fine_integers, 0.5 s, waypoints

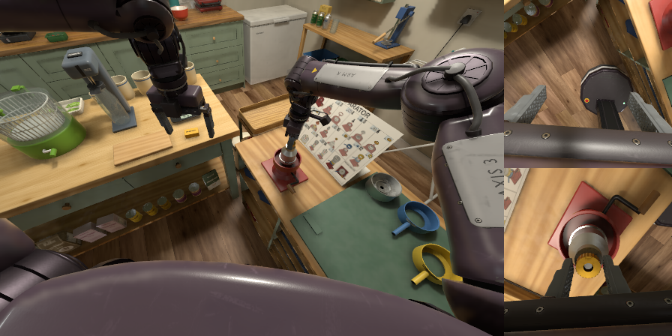R 621 -90 205, 0 0 -100, -95 31 0, 39. L 462 223 374, 0 0 -100, 0 -100 0, 110. Base. Camera 130 10 691, 58 7 -81, 12 -99 0
62130,-9039,20453,-18478,25386,-38,3905,46155,22291,37354,31408,4,-50,11000,0,0,0

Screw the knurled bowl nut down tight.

62165,-9045,20526,-25682,18105,-17,3905,46156,22316,37345,31406,5,-63,11000,29,-13,6
